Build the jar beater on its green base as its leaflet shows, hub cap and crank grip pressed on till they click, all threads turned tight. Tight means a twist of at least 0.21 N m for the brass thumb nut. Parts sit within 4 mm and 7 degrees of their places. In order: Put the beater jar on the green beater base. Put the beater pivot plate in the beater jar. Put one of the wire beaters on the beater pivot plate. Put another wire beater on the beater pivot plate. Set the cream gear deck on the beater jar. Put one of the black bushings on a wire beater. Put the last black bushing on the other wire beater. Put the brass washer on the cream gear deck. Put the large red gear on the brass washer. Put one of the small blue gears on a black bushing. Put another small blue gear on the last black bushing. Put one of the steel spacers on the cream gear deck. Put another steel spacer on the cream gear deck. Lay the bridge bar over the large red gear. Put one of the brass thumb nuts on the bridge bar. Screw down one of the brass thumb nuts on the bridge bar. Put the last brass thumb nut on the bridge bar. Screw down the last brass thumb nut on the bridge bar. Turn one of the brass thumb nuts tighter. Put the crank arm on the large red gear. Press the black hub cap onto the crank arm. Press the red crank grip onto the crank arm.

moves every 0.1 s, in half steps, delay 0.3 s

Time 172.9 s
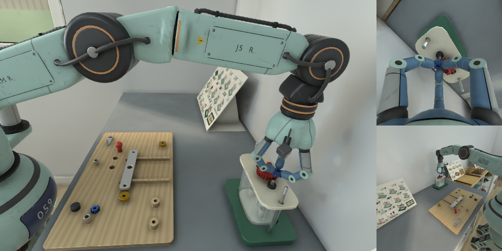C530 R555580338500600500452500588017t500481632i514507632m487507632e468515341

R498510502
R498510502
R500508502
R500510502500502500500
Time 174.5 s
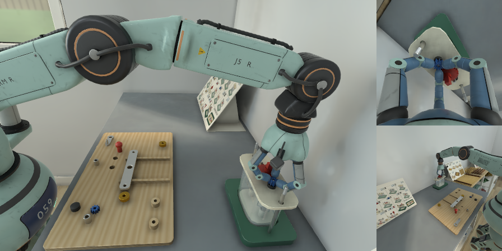C530 R554588339500600501454499589017t500481632i514507632m487507632e468516342

Rt500501499i498499499m502499499
R500498500t500499500i501501500m499501500
Rt500497500i503502500m497502500
Rt500495500i505503500m495503500
Rt500497500i505503500m494503500
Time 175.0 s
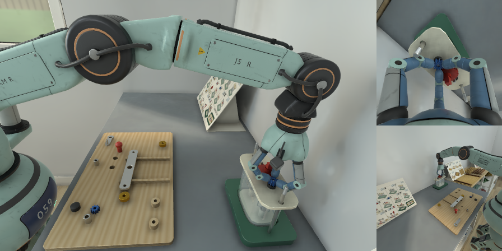C530 R554588339500600501454499589017t500480632i514507632m487507632e468516342

Ri504503500
Rm497502500
Rm499501501
R500498500i501501501
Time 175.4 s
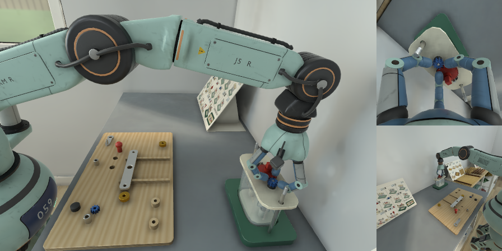C530 R554587339500600501454499589027t500476632i518510632m482510632e468516342

R500496500
hold
hold
hold
R496474499500506502500
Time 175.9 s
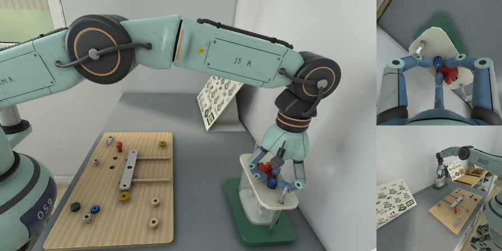C530 R554587339500600501454499589030t500476632i520511633m480511633e468516342

R486450499500514502500m499501500
R464452499500524500500
R437470498500530500500
R417494498500536500500
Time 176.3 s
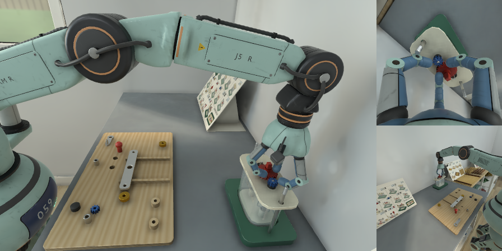C530 R554583339499600500457499590030t500476632i520512633m480511633e468515342

R403512498500542500500
R399524497500544502500
R401530497500542502500i501500500
R403534498500542502500
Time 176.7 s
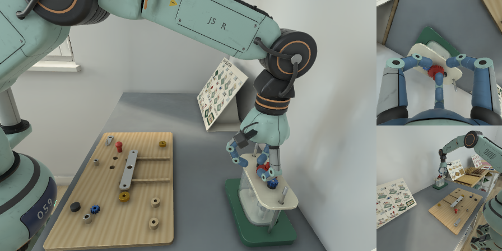C530 R539579339500600500481500598031t500476632i520512633m479512633e457495342

R402536500502544502500
R402538500502544502500
R403538498500542502500
R405536498500542502500
